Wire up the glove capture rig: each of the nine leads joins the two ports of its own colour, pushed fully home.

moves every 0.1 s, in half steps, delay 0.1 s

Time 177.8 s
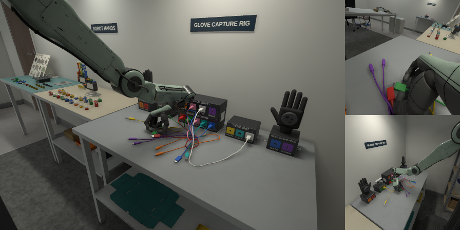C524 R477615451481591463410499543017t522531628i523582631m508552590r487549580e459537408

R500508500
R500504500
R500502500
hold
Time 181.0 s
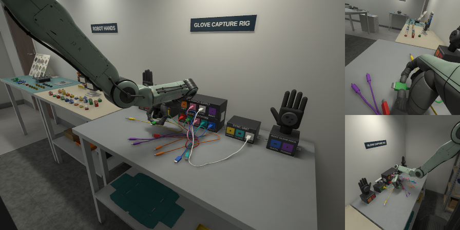C524 R476602458467590472434499575006t522537629i530571632m508554576r487552568e453545399

R497468532501580501500i503475482
R495474534501584501500i505474482
R494484535503586500500t504526485
R492494536503586500500
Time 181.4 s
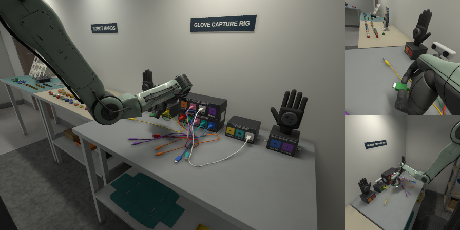C524 R475595466458590496487498599006t521537629i524571632m508554576r487552568e441555386

R493500534503580500500
R496500531501572499500
R496500528501566499500
R496500525503558497500
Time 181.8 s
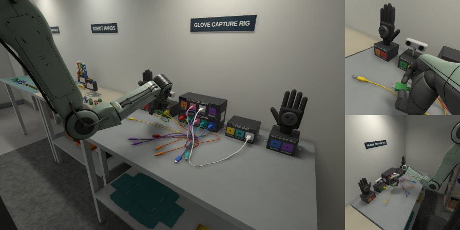C524 R474594474463590521545498589006t521537629i525571632m508554576r487552568e424561376

R496502522503554497500
R495502521501552499500
R495502521500550497500
R496502522500548497500
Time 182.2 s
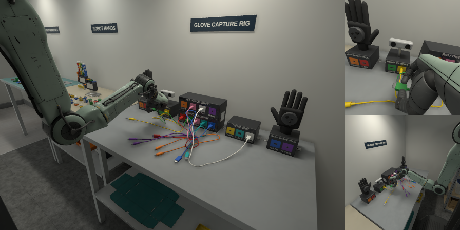C524 R474594480475590535578497563006t521537629i525571632m508554576r487552568e415563371

R496502522501546499500t503526485
R496502522501548499500
R493506522499548499500
R494508524499550499500
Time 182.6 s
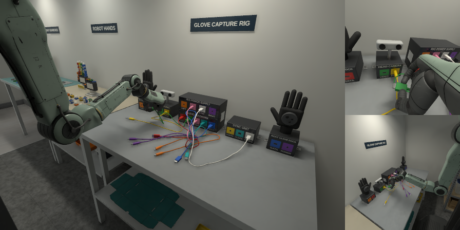C524 R474594485490590542595496531006t520538629i525571632m508554576r487552568e413563372

R494510524500550500500
R494512527501552499500
R496518528499558499500
R494520529499562499500
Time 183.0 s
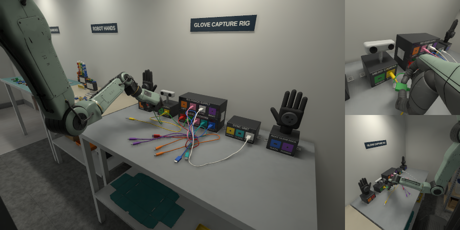C524 R473597490508590543600495493006t520538629i525571632m508554576r487552568e414561382

R496520531500558500500
R497522530500548500500t503525486i505473481
R500524527499542501500
R503526524499536501500
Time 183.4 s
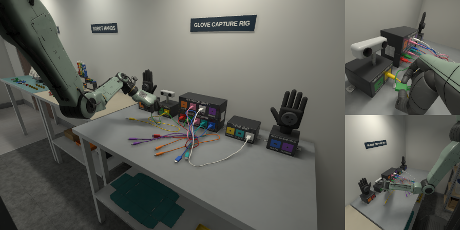C524 R473601496525590536588494452006t520538629i525571632m508554576r487552568e415555402

R504526523499526501500
R506522516499514501500
R507516510
R504510504500500500500t502523487i505475482m500500499
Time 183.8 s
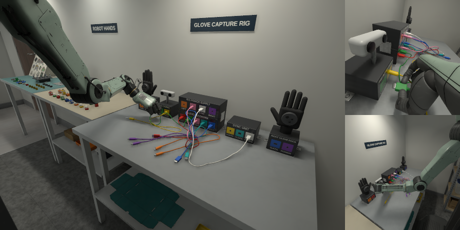C524 R474607501532590529576494435006t520538629i525571632m508554576r487552568e417547417

Rt501519490i504478485m500501498r500501498
Rt500515493i503482488m500501497
Rt500512495i503485491m500501499
hold
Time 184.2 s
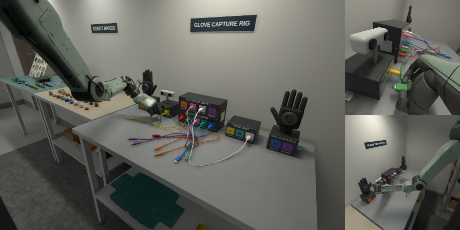C524 R475608501532590529576494435007t519537629i525571632m508555574r487552566e417546418

Ri501486491m500499501r500500501
hold
R501500501
R505500506503504500500
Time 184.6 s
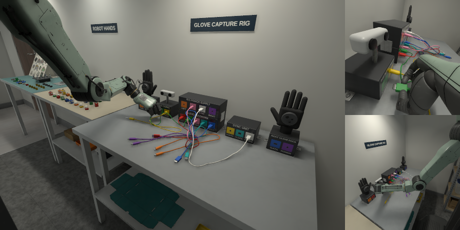C524 R475608501532590529576494435007t518537629i524571632m508554575r487553566e417546418

R509498510507510499500
R513498515509512498500
R516500518511512498500
R513500515507510499500
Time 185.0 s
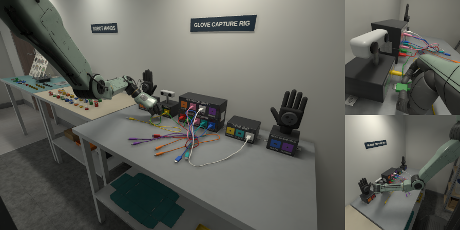C524 R477608504535589531572496431007t518537629i524571632m508554575r487553567e418544421

R509498513t505514494i503486492m500500501r500499501
R507498510
R507500507t505516493i503484491
Rt505519491i504481489
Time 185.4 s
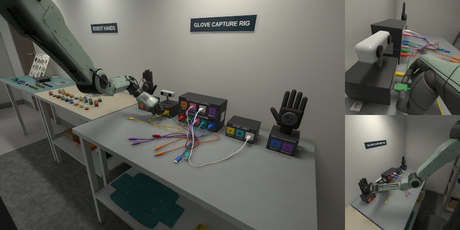C524 R479608506537587532569498427007t519537629i524571632m508554575r487552567e419540426

Rt505521490i505479487
Rt505524488i505477485
Rt506526486i506475483
Rt506527485i506474482
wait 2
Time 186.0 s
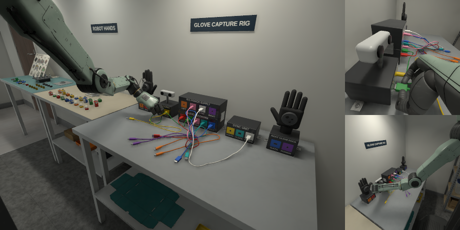C524 R479608506537587532569497427007t520537629i524571632m508554575r487552568e419540426

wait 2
R505500506508496506500
R505500506512492511500
R505500506510492508500
R505502509503496503500
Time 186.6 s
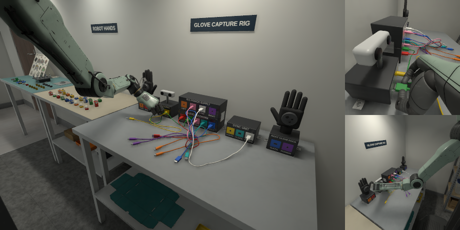C524 R479608506532587537571504429007t520537629i524571632m508554576r487552568e420543422

R505502509495502497500
R507502507489506491500
R508502506488508487500
R507500505488510487500
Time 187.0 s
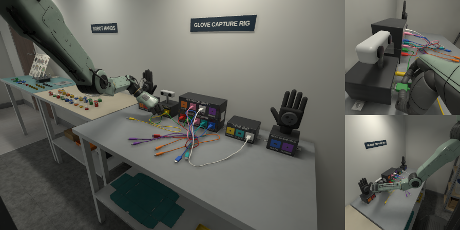C524 R479608507537587532568497427007t519537629i524571632m508554576r487552568e419540425

R507500502490506492500
R507500502
R507500502504496504500
R507500502509492510500
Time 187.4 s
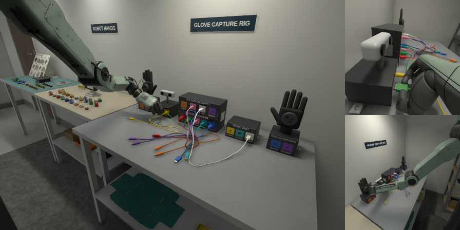C524 R479608507542587527566491425006t519537629i524571632m508554576r487552568e419534432

R507500502508494509500
R505500503
hold
hold
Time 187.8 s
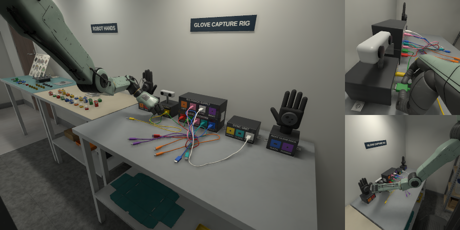C524 R479608507537587532569497427006t519537629i524571632m508554576r487552568e419539426

R505500506
R507500510
R508500515499502499500
R509500522
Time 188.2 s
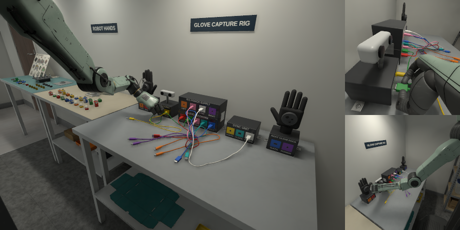C524 R479608507537587531568497427006t519537629i524571632m508554576r487552568e419539427

R509500525499500499500
R509498525497500497500
R507496523
R506494522
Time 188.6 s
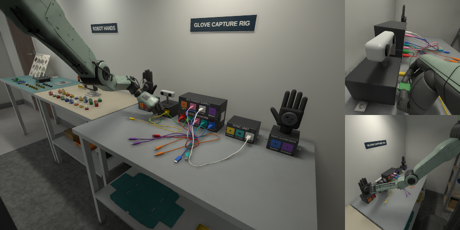C524 R480608509540587529567494426005t518539627i524572632m508554576r487552568e420533433

R506494522501500499500
R506494519
R506494519500498500500
hold
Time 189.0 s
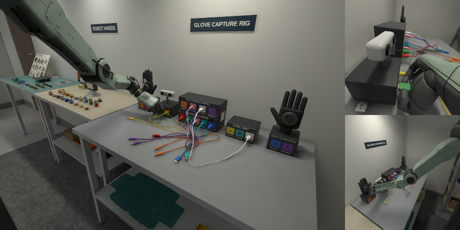C524 R480608509540587529566494425005t518540627i524573632m508554576r487552568e420531435

hold
hold
R506494519
R505492520
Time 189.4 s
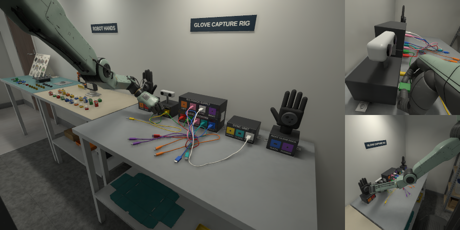C524 R480608509540587528566494426005t518540627i524573632m508554576r487552568e421531435

R506490522e504470523
R506490524e506466527
R506490524
R506490524
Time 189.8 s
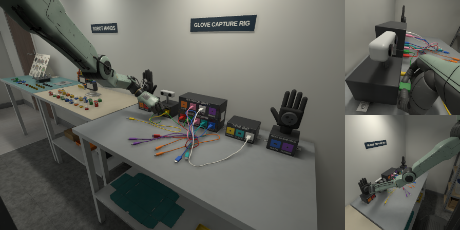C524 R480608510540587528566494425005t517540627i523574633m508554576r487552568e421528437

hold
hold
R502490520t506518492i505477487
R501492516t502506498i501491497
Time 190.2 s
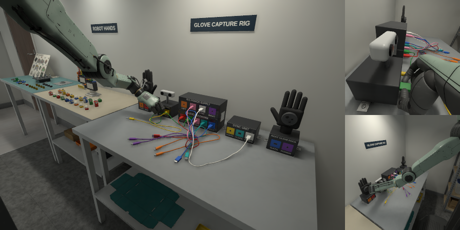C524 R480608510540587528566494426004t517541627i523574633m508554576r487552568e421528438

R499494511t500499500i500499500
R497496503i500499500
R496498498t500498500i500500499
R496500496t500498500
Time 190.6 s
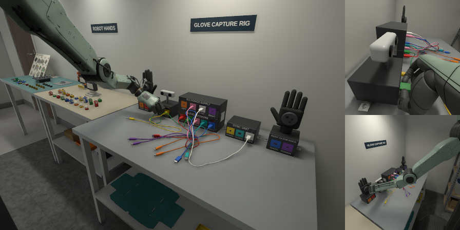C524 R480608510540587529567494426006t517540627i523576634m508554576r487552568e421531435

Rt500496500i500501499
R496500498t502493501i500505498m500499504r500499503
Rt504495501i500505497m500498508r500497507
Rt504498501i500503497m500498509r500497508
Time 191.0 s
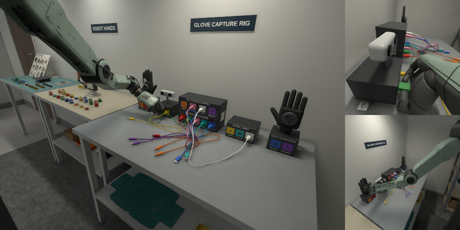C524 R480608510540587529567494426013t518535627i523580632m508553578r487551569e420532434

Rt503500501i500500499m500499508r500498508
R499494496t502500501i500498500m500500506
R497486494500498500500m500501504r500500503
R495484488500492500500r500500502
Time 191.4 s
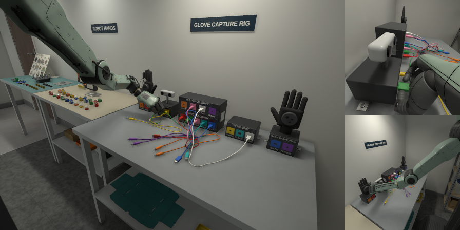C524 R479607509540587529567494426013t521534629i523580630m508552588r487548578e420533433

R495482483500488500500
R496480477500486500500m500500501
R497480476500480500500
R496484471499476501500
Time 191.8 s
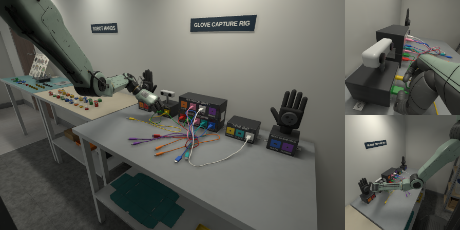C524 R478603506536587533574494433013t522534629i523580630m508552589r487548580e418542423

R495484470499472501500
R497482470500470500500
R498482467500470500500
R495484461499462501500
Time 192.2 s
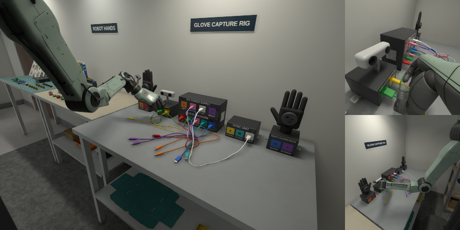C524 R477599499527588539587495451013t522534629i523580630m508552590r487548580e416552407

R495486456499454501500
R497484452499452501500
R495486453497452500500
R495492453497450500500
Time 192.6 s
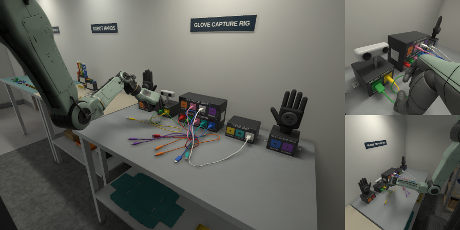C524 R475595490512589544599495483013t522534629i523580630m508552590r487548580e415560387

R495494453499448501500
R495494453499450501500
R497496455497452500500
R497500457499454499500
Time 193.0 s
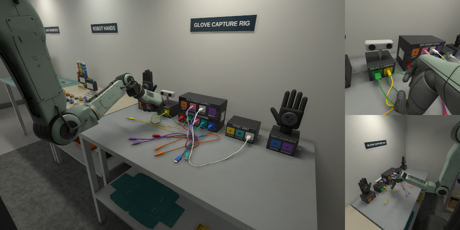C524 R473594480494590543598496522013t522534629i523580630m508552590r487548580e412563370

R495502459499456499500
R495502459497456500500
R495500459497454500500
R495500459497454500500
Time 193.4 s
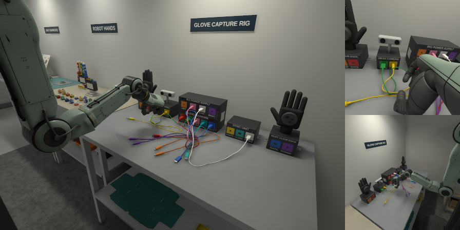C524 R472594470481591537584496554013t522534629i523579630m508552590r487548580e409563362

R495500459496454498500
R495502456496450498500
R494502452497444500500
R493504450499442499500
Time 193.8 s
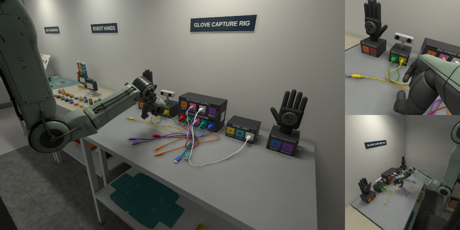C524 R470594460470592526559496581013t522534629i523579630m508552590r487548580e409563363

R493510444497438497500
R492516440495432497500
R491522436495426497500
R491532433495422497500
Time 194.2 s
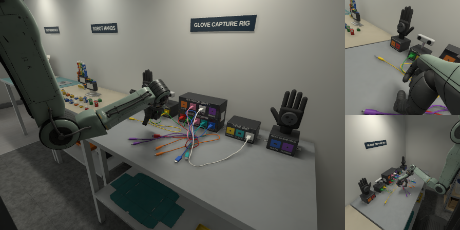C524 R468597446464593508514496599013t522534629i523579630m508552590r487548580e416563366

R491536439497428497500
R493536450497444497500
R493532466496462498500
R495524480497478500500
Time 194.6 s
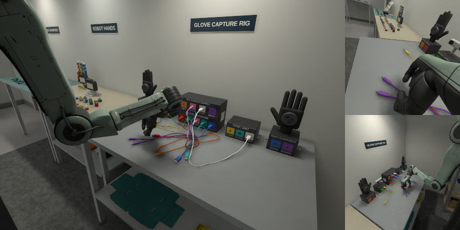C524 R466604433467594491467497594013t522534629i523579630m508552590r487548580e424562370

R498516491497490500500
hold
hold
hold
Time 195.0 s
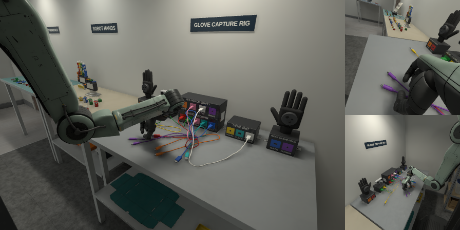C524 R466607431468594488461498592013t522534629i523579630m508552590r487548580e426561371

R495508497
R490518495t501504499i501496499m500500499r500500499
R488526495t500501500i500499500m499500500r500501500
R486528494t500503499i500497499
R492524497500502500500t501507497i501493497m500500497r500501497
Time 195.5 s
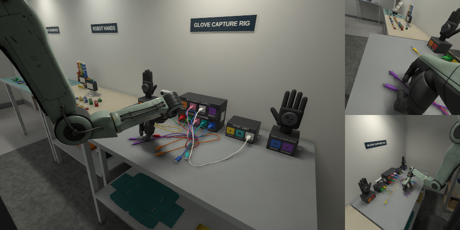C524 R464610431468594488461499592010t522536628i524577630m508552589r487548579e424562370

R499520499t500499500i500499500m501500500r500499500
R499518499t500503499i500496499m501500498r500500498
R496516498t499496502i499504502m500500502r500499502
R489510497
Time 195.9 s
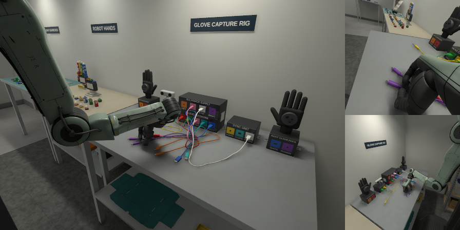C524 R463615430468594488461499592007t522538627i524574629m508552588r487548578e422562369

R485504495t500497501r500500502
R482500492
R482500492
R486502494
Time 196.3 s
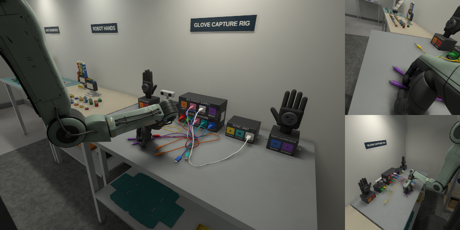C524 R460617429468594488461499592010t522536628i523577630m508552589r487548580e420562368

R490502495
Ri500501501
R497502500
Rt500499501
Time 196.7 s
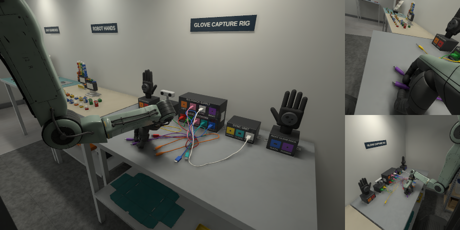C524 R458617428468594488462498592010t522536628i523577630m508552589r487548580e418563367

hold
Rt500501501i500498500
Rt500504501i500495500
Rt500504500
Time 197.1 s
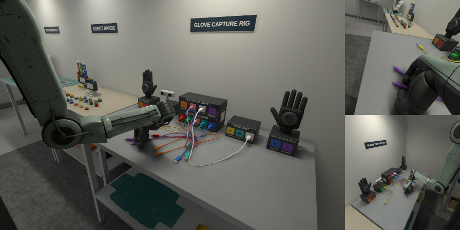C524 R458617428468594488462498592010t522536628i523577631m508552589r487548580e418563367

Ri501494500
Rt500502500i501494500
Ri501494500
Rt500502500i501494499
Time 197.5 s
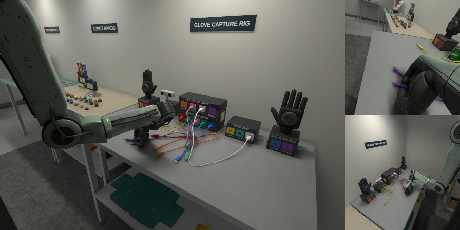C524 R458617428468594488461498592004t522539629i524571631m508552589r487548580e418563367

Rt500503500i501494499
Rt499500500i500499499
Rt500504498i501495497m500500499r500500498
Rt501510496i502490495m500500496r500500496
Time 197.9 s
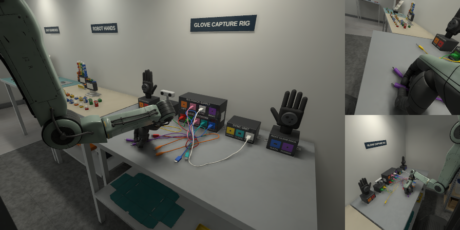C524 R458617428468594488461498592000t523540629i525567631m508552589r487548580e418563367

Rt501514494i502487493
Rm500500496r500500496
Ri502487493m500500496r500500497
Rm500500496r500500497
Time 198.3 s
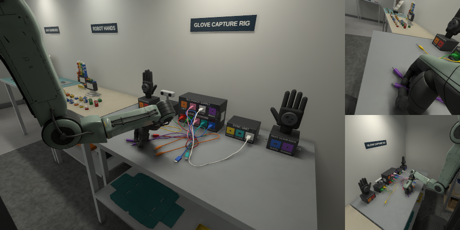C524 R458617428468594488461498592000t522542628i525565630m508552585r487549576e418563367

Rt502513494m500500496r500500497
Ri495489494m500500496r500501497
Ri494491495m500500496r500501497
hold
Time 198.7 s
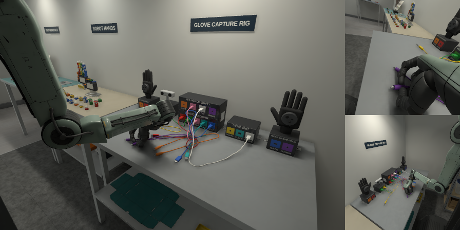C524 R458617428468594488461498592000t521542629i533562630m508552580r487549572e417563367

Rm500501497r500501497
R501498501t503518490i501483489
R503490500t503520489i503481487r500501498
R503478500t502518491i503483488m500501499r500502499
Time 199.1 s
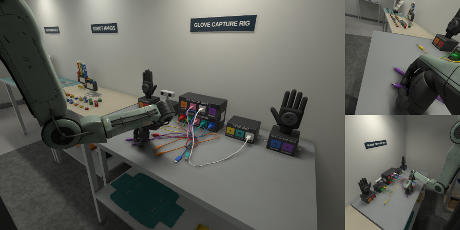C524 R458616428468594488461499592000t522542629i525565631m508553576r487550568e417563367

R504466502t502513494i503486491m500501499r500502498
R504466502t501509496i502490494
R503476500t500509496
R501486501i502490493
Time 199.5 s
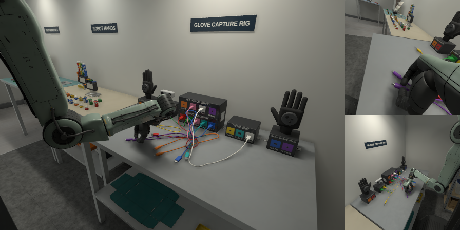C524 R459610428468594488461499592000t521542629i525565631m508554575r487552566e418563367

Rt500509496r500500501
hold
hold
hold
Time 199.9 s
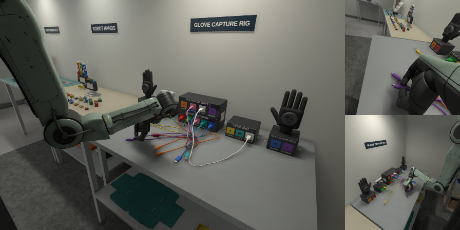C524 R459609428468594488461499592000t520541629i525565631m508554575r487552567e418563367

Rt500508496
hold
R506490500500504500500
R513474502500512500500
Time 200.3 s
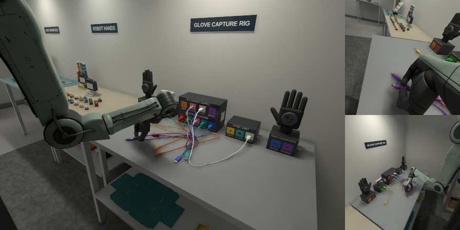C524 R459609428468594488461499592000t519541629i525565631m508554575r487552567e418563367

R525452504500522500500
R537430505500534500500
R548410508500544500500t500509496i502489493m500500501r500499500
R555394510500552500500t501511495i503487491
